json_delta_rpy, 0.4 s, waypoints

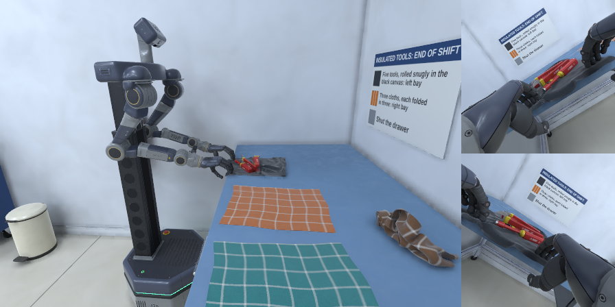R 409 -81 816, 56 16 -82, 82 6 57, 46, tips 15 16 124, 21 77 125, 4 78 125, -13 78 122, -28 80 110. L 397 92 817, 56 -15 -82, -82 5 -57, 48, tips 15 -16 124, 21 -78 126, 4 -79 125, -13 -78 122, -27 -81 109. Base. Camera 587 -1226 1282, -12 95 -30, 99 12 -4

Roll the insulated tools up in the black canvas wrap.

{"right": {"position": {"x": -1.2, "y": -0.6, "z": -2.3}, "rotation": {"roll": 0.1, "pitch": -5.5, "yaw": 0.0}, "grip": 0.33, "thumb": {"thumb_x": 1.3, "thumb_y": 10.6, "thumb_z": -1.5}, "index": {"index_x": 0.0, "index_y": -6.0, "index_z": -0.5}, "middle": {"middle_x": 0.0, "middle_y": -4.3, "middle_z": -0.3}, "ring": {"ring_x": 0.0, "ring_y": -6.2, "ring_z": 0.0}, "little": {"little_x": -0.2, "little_y": -6.8, "little_z": 0.0}}, "left": {"position": {"x": 2.1, "y": 0.9, "z": -0.3}, "rotation": {"roll": -0.1, "pitch": -5.7, "yaw": 0.0}, "grip": 0.36, "thumb": {"thumb_x": 0.6, "thumb_y": -7.0, "thumb_z": -0.5}, "index": {"index_x": 0.0, "index_y": 4.8, "index_z": -0.5}, "middle": {"middle_x": 0.0, "middle_y": 4.3, "middle_z": -0.5}, "ring": {"ring_x": 0.0, "ring_y": 7.4, "ring_z": 0.0}, "little": {"little_x": 0.0, "little_y": 6.9, "little_z": 0.0}}, "base": {"forward": 0.1, "left": 0.0, "turn_left": 0.0}}
